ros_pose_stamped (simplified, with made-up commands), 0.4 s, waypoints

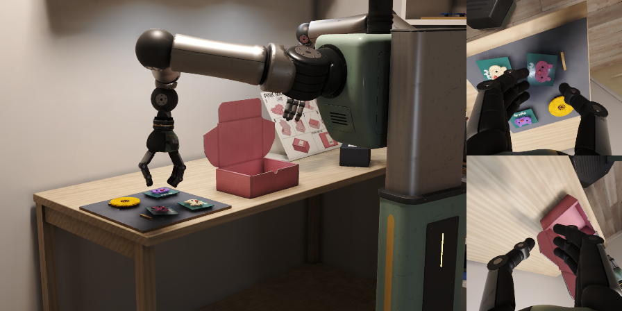R 663 -200 220, -7 33 -94, -87 44 22, 30, tips 0 -25 145, 23 23 147, 0 23 146, -23 23 147. L 483 411 108, -2 8 -100, 18 98 8, 49, tips 0 34 145, 23 -33 146, 0 -33 146, -23 -33 147. Base. Camera -1130 1235 563, 81 -54 -21, -55 -83 -1
right_pose: {position: {x: 0.6627, y: -0.2003, z: 0.2195}, orientation: {x: -0.502, y: 0.848, z: 0.163, w: 0.057}}
right_gripper: {position: 0.0304}
right_thumb: {thumb_x: 0.0000, thumb_y: -0.0250, thumb_z: 0.1455}
right_index: {index_x: 0.0230, index_y: 0.0234, index_z: 0.1466}
right_middle: {middle_x: 0.0000, middle_y: 0.0231, middle_z: 0.1464}
right_ring: {ring_x: -0.0230, ring_y: 0.0233, ring_z: 0.1465}
left_pose: {position: {x: 0.4831, y: 0.4113, z: 0.1078}, orientation: {x: -0.090, y: -0.995, z: -0.041, w: 0.011}}
left_gripper: {position: 0.0491}
left_thumb: {thumb_x: 0.0000, thumb_y: 0.0342, thumb_z: 0.1447}
left_index: {index_x: 0.0230, index_y: -0.0329, index_z: 0.1463}
left_middle: {middle_x: 0.0000, middle_y: -0.0326, middle_z: 0.1464}
left_ring: {ring_x: -0.0230, ring_y: -0.0325, ring_z: 0.1466}
base: {forward: 0.0000, left: 0.0000, turn_left: 0.000}

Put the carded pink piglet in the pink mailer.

right_gripper: {position: 0.0301}
right_index: {index_x: 0.0230, index_y: 0.0235, index_z: 0.1464}
right_middle: {middle_x: 0.0000, middle_y: 0.0234, middle_z: 0.1464}
right_ring: {ring_x: -0.0230, ring_y: 0.0233, ring_z: 0.1464}
left_pose: {position: {x: 0.4849, y: 0.4127, z: 0.0341}, orientation: {x: -0.090, y: -0.995, z: -0.039, w: 0.002}}
left_gripper: {position: 0.0494}
left_thumb: {thumb_x: 0.0000, thumb_y: 0.0340, thumb_z: 0.1449}
left_index: {index_x: 0.0230, index_y: -0.0332, index_z: 0.1464}
left_middle: {middle_x: 0.0000, middle_y: -0.0325, middle_z: 0.1463}
left_ring: {ring_x: -0.0230, ring_y: -0.0325, ring_z: 0.1465}
base: {forward: 0.0001, left: 0.0001, turn_left: 0.000}
